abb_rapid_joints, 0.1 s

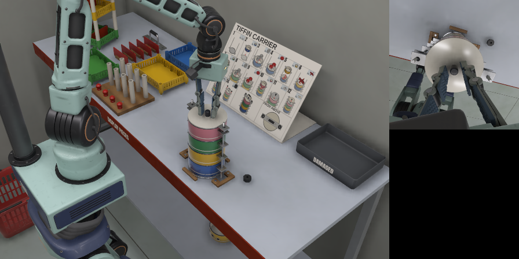R joints -34 11 -48 116 10 57 -51, 415 -69 237, 0 1 -100, 51 -86 0, 28. Torso joints 405. Base. Camera -271 -872 1011, 48 61 -63, 78 -62 0
MoveAbsJ [-33.5,10.6,-48.3,116.2,10.0,57.0,-50.7], vmax, fine, tool0;
g_MoveTo 27.9;
Set_torso [405.1];
Set_base [0.0,0.0,0.0];

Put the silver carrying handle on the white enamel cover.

MoveAbsJ [-33.9,9.4,-48.5,115.3,8.8,58.6,-49.6], vmax, fine, tool0;
Set_base [0.1,0.0,0.0];
